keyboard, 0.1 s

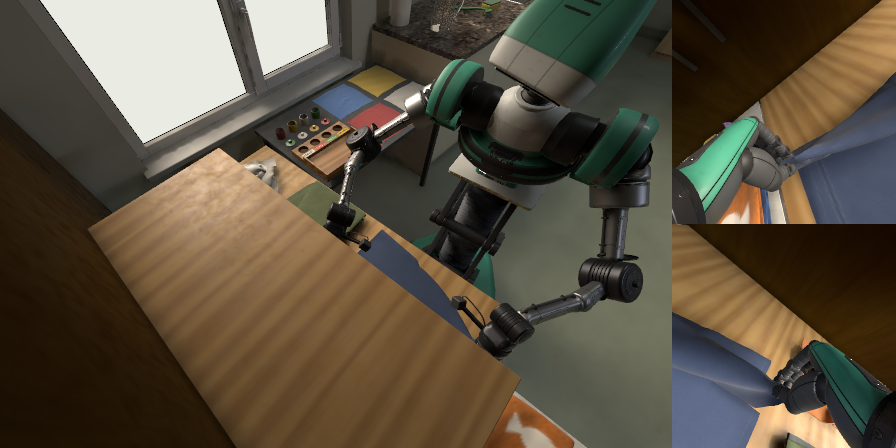R -82 840 404, 1 100 -1, -68 0 -73, 0, tips 17 36 124, 22 50 126, 5 46 125, -13 47 121, -28 49 109. L 237 834 129, -1 100 1, 68 0 73, 0, tips 15 -33 124, 21 -50 126, 4 -47 125, -12 -47 122, -28 -49 110. Base. Camera 949, -5 81 58, 100 6 0

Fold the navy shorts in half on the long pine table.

L> d1
